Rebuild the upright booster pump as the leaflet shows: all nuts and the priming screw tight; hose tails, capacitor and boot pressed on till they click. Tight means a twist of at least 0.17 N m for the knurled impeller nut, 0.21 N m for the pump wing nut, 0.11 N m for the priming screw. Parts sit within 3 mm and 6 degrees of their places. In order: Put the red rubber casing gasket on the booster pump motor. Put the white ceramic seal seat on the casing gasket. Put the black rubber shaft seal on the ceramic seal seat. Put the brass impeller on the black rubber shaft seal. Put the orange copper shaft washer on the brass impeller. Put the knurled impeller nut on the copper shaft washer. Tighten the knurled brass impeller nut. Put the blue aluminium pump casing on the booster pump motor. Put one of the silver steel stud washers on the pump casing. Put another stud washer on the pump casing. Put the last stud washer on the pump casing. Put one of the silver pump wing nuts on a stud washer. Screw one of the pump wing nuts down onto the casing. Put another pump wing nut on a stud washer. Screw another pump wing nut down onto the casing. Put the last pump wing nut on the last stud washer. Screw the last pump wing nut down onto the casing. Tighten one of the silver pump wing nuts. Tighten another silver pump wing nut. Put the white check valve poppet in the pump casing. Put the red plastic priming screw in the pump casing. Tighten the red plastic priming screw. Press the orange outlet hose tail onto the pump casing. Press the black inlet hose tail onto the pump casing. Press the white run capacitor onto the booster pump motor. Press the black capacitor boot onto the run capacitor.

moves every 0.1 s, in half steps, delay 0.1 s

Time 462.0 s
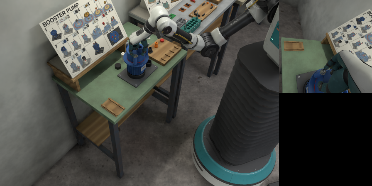C551 R496731501500600498401499485020t515523624i514572626m506544574r490541566l479539559e585728516

hold
hold
R498498509i500482495
R492498494
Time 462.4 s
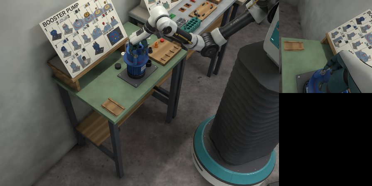C551 R496731501500600498401499486020t515523624i514572626m506544574r490541566l479539559e585728516

R493494487
R501492485
hold
Ri499491497
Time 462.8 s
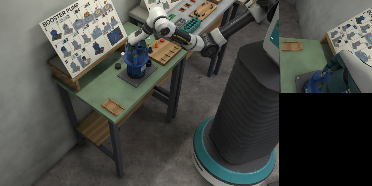C551 R495731500500600499401500488016t515523624i515565624m506544574r490541566l479539559e584726512

Ri499496499
R505498495i498497499
Ri498499500
R505500495i498500500
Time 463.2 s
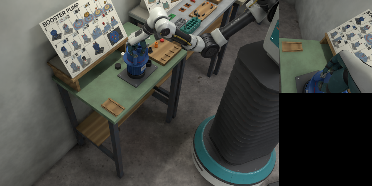C551 R495730499500600500401500489015t515523624i516562624m506544574r490541566l479539559e584726510

R509500494i497502500
R509500494i497504500
Ri497504501
R503498497i497504501
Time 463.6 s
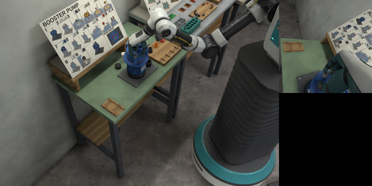C551 R496731498500600500401500488016t515523624i515564624m506544574r490541566l479539559e585727510

Ri497504501
Ri500503500
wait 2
R503496497
R503496495i500501500
hold
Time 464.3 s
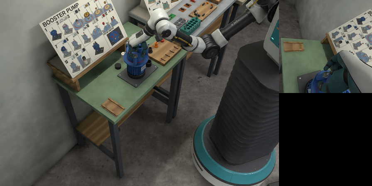C551 R496731498500600500401500488019t515523624i515570625m506544574r490541566l479539559e585727509

hold
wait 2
R503496503
R502496508
R501496512
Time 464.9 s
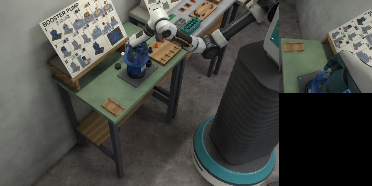C551 R496731498500600499401500488019t515523624i515570625m506544574r490541566l479539559e585727509

R499496513
R499496513
R501496512
R503496512
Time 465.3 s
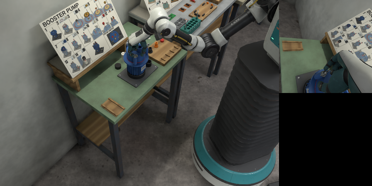C551 R495731500500600500401500488019t515523624i515570625m506544574r490541566l479539559e585727512

R505496511
R507496513502502501500
R510496514
R512496516i499498500
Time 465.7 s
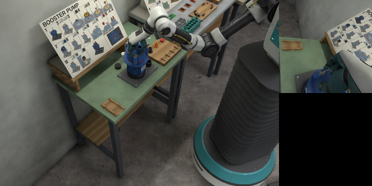C551 R496731501500600499401500488020t515523624i516572625m506544574r490541566l479539559e585727513

R514496517
R502496501500500500500i498494499
Ri498492499
Ri498491499
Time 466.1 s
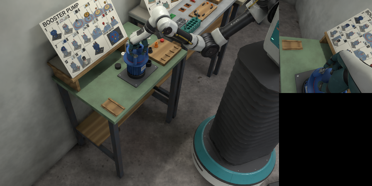C551 R497731502499600499401499487022t515523624i517576626m506544574r490541566l479539559e585728514

Ri499492499
hold
Ri498492498
Ri499491498
R504498507i499491498
R504498509
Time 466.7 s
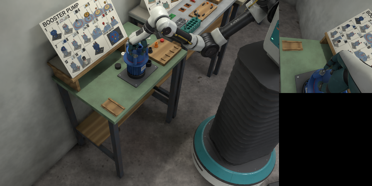C551 R496731501499600499401499487020t515523624i515572626m506544574r490541566l479539559e585728514

R505500513i499491498
R508498517
R510498518i499491498
R513498520i499490498
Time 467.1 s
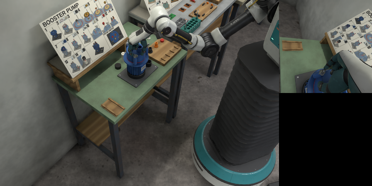C551 R496731501499600498401499487020t515523624i515572626m506544574r490541566l479539559e585728515

R515498521i499489498
R518498523i499487498
hold
Ri499482497
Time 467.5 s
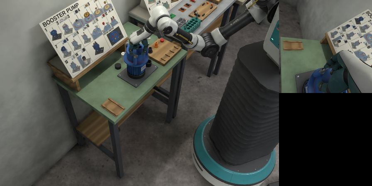C551 R497731502499600498401498486022t515523624i515577626m506544574r490541566l479539559e586729516

R509500520i499480496
Ri500479496
Ri500477495
Ri500476494
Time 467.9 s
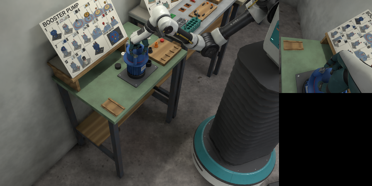C551 R497731502499600498401498485023t515523624i515578626m506544574r490541566l479539559e586729516

Ri500475494
Ri500474494
R507500519i501473493
R504500518i501472493
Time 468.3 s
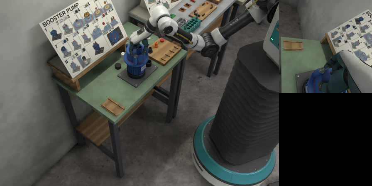C551 R497731502499600498401498485022t515523624i515577626m506544574r490541566l479539559e586729517

hold
R509498520i502472492
hold
Ri502472492
hold
Ri503472491
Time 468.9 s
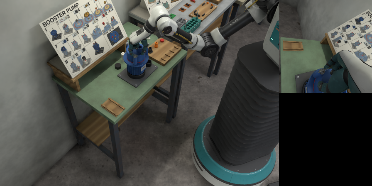C551 R496731502499600498401498485021t515523624i514573626m506544574r490541566l479539559e586729516

Ri504471491
hold
Ri504471491
R505498511i504470490
R495498495
R493496487i504470490
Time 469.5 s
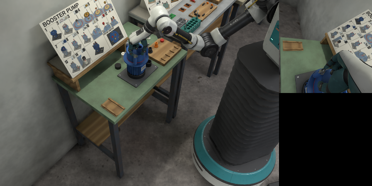C551 R496731502499600498401499486019t515523624i515570625m506544574r490541566l479539559e586728516

R499492486i504474491
R505478488502502500500i503479492
R507458494502498500500i502483493
R503440514500486500500i502487495
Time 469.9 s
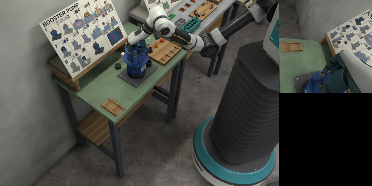C551 R494729500500600499401499488012t515523624i516557622m506544574r490541566l479539559e584726512

R501436537500472500500i499498499
R492450560500462500500i497518506
R488472569500456500500i497521507
R488490571500456500500i498517505
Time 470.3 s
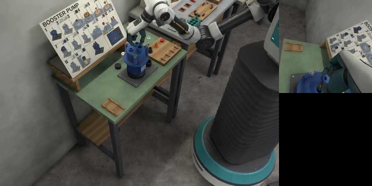C551 R494719507500600500405499469013t515523624i516558622m506544574r490541566l479539559e579721519

R489500568500456502500
R490516564500456502500
R492536560500458502500
R496552542500468500500i500501500
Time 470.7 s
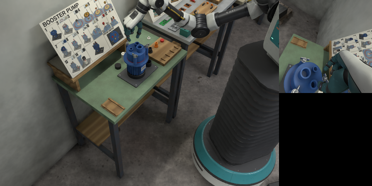C551 R491721520499600500418499443019t515523624i515569626m506544574r490541566l479539559e577716536

R497556523498482500500
R501542506498492500500
hold
R503502497
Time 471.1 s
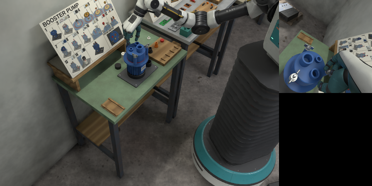C551 R490731525499600499425499434019t515523624i515570626m506544574r490541566l479539559e579716543

hold
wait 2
R497494497502500500500
R493494496
R490494494502502500500
